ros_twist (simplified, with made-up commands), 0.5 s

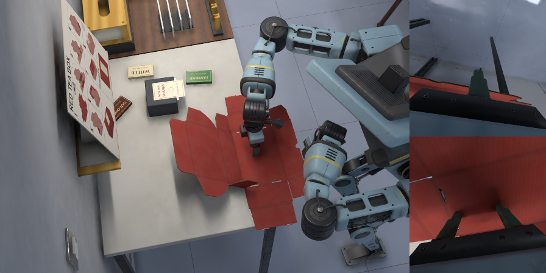R 506 -125 815, 0 0 -100, 0 100 0, 79. L 349 -2 804, 31 1 -95, -1 100 0, 0. Base. Camera 766 784 2468, -5 -51 -86, -98 18 -5

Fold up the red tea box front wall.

right_twist: {linear: {x: 0.000, y: 0.000, z: 0.000}, angular: {x: 0.00, y: 0.00, z: 0.00}}
right_gripper: {position: 0.079}
left_twist: {linear: {x: 0.067, y: 0.003, z: 0.106}, angular: {x: -0.08, y: 0.00, z: -0.02}}
left_gripper: {position: 0.000}
cmd_vel: {linear: {x: 0.000, y: 0.000}, angular: {z: 0.000}}
